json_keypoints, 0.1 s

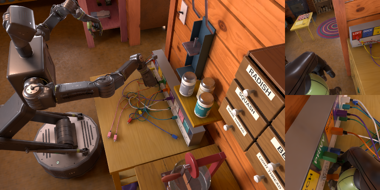R 696 -100 57, 59 26 -76, -4 -94 -34, 0, tips 7 36 123, 18 59 125, 6 44 68, -10 42 59, -22 40 53. L 392 217 252, 8 -37 -93, -97 -24 1, 12, tips 15 -27 124, 15 -66 125, 6 -43 74, -10 -40 66, -21 -40 59. Base. Camera 320 -982 1125, 18 59 -78, 96 -28 1
{"right": {"points": [624.9, -130.5, 148.3, 696.3, -90.4, 60.0, 695.5, -109.1, 53.1], "thumb": [7.4, 36.4, 123.0], "index": [17.8, 58.9, 125.3], "middle": [6.3, 43.5, 67.8], "ring": [-10.2, 41.5, 59.2], "little": [-21.6, 40.4, 53.0]}, "left": {"points": [381.9, 260.9, 363.6, 376.5, 213.1, 252.5, 407.7, 220.8, 252.3], "thumb": [15.1, -27.4, 124.4], "index": [14.9, -66.0, 125.1], "middle": [6.4, -43.3, 74.0], "ring": [-10.1, -39.9, 65.9], "little": [-21.2, -39.6, 59.2]}, "base": [0.0, 0.0, 0.000]}

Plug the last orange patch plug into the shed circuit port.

{"right": {"points": [621.0, -130.9, 149.1, 692.2, -87.0, 62.0, 691.2, -113.2, 52.4], "thumb": [16.1, 30.0, 124.5], "index": [14.6, 63.7, 125.3], "middle": [6.3, 44.0, 71.3], "ring": [-10.3, 41.6, 61.7], "little": [-21.0, 39.3, 57.9]}, "left": {"points": [381.4, 260.8, 363.8, 376.2, 213.0, 252.7, 407.2, 220.7, 252.5], "thumb": [15.0, -26.9, 124.4], "index": [14.4, -66.0, 124.9], "middle": [6.3, -43.2, 74.1], "ring": [-10.2, -39.8, 66.0], "little": [-21.5, -39.7, 58.7]}, "base": [-0.1, -0.1, 0.000]}
